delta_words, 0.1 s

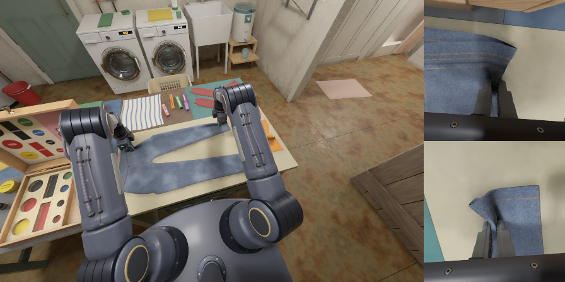R 47 721 621, 0 100 -1, 28 0 -96, 7. L -443 721 442, 0 100 0, -29 0 96, 8. Base. Head -16 56. Camera 1556, 0 83 56, 100 0 0

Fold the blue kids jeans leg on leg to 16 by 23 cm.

R right 1 down 3 tipaway 0 close 1 L down 3 tipaway 0 close 4 B500500500
